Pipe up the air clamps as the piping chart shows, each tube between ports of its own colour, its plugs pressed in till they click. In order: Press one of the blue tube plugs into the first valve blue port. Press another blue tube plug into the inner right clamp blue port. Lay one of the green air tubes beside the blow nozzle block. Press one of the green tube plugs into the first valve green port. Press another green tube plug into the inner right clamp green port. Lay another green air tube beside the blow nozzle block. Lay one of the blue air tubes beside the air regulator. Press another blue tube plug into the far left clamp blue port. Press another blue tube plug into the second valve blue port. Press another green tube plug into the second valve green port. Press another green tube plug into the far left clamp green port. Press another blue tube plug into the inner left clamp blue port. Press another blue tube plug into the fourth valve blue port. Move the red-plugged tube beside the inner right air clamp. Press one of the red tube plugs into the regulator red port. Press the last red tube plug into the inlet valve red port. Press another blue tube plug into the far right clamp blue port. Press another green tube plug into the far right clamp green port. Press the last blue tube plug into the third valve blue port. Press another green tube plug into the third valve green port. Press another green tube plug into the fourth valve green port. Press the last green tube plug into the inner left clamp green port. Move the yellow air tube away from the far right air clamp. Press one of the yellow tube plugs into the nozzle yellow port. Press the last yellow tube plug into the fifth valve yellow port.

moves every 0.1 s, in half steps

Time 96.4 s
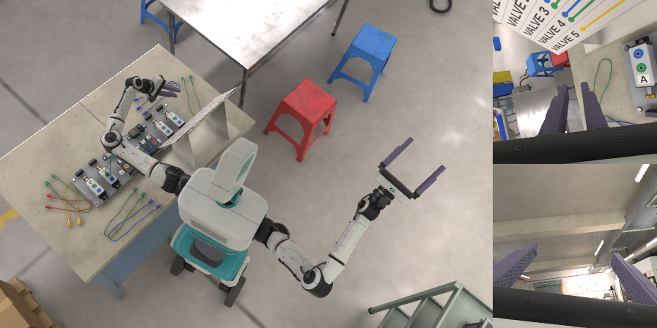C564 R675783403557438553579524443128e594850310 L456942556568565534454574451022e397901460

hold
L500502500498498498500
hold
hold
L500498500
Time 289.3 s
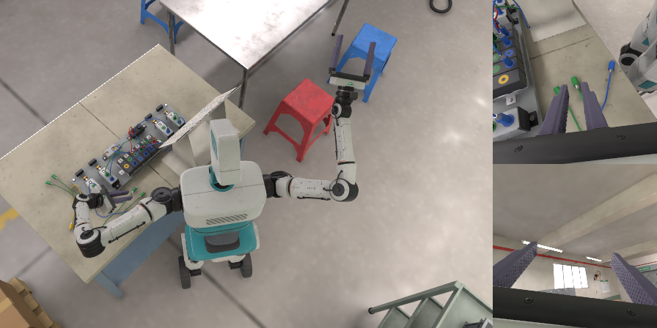C564 R629783518510438578597523506128e626850394 L407980430560568542558500419022e395889347

L502518502
hold
hold
L516520512500498500511
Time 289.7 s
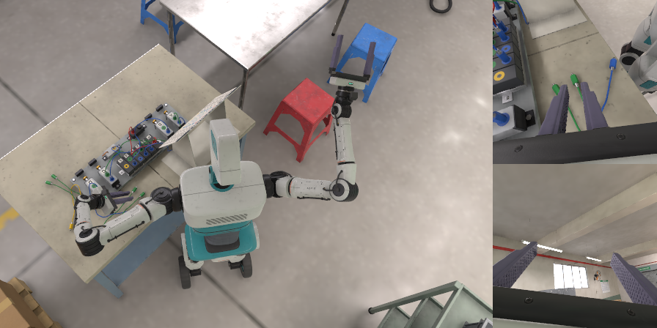C564 R629782517510438578597524506128e626850394 L407982430559568543558500419022e394890348

L533542524
L538546530
L535542526500498500500
L531536522
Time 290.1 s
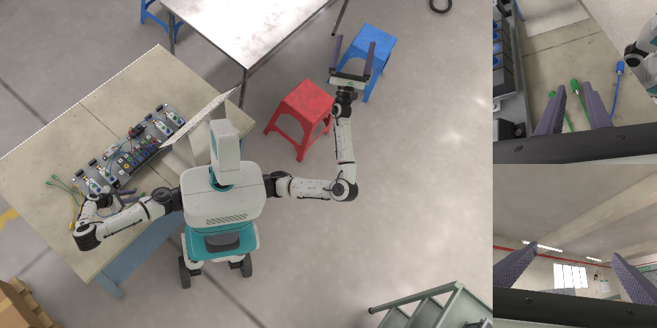C564 R629782518510438578597524506128e626850394 L415991435559568543559499419033e390893354

L525532519500498502500
L515526510
L506520503
L500514500
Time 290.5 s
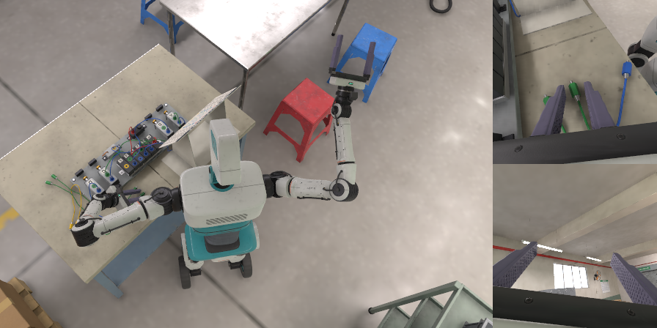C564 R629782518510438578597524506128e626850394 L419997438558568544560500420033e387896358

L498508500
hold
L498506500
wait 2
L498506500500500500467
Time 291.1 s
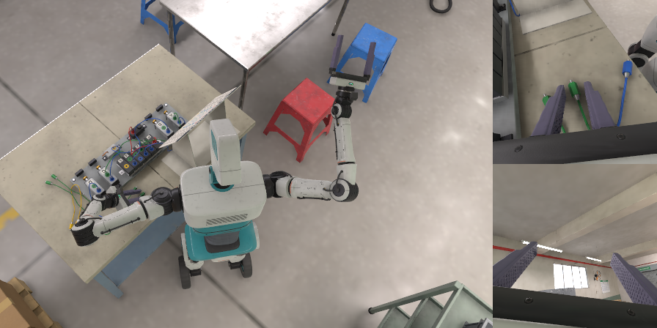C564 R629783517510438577597524506128e626850394 L419997438559568544560500420033e387896358

hold
hold
hold
L500506502
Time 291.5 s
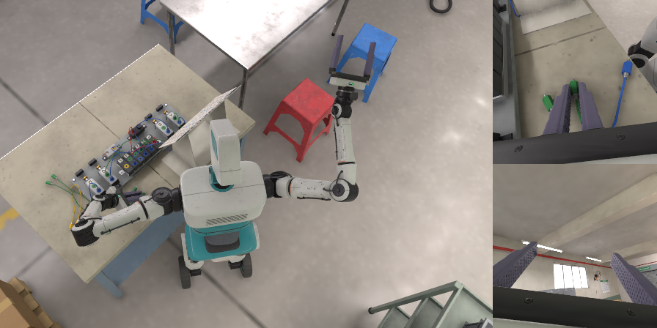C564 R629783517510438577597524506128e626850394 L418997438559568544560500420014e387896358

hold
hold
hold
L500490502500502504500
L500464502503504506500
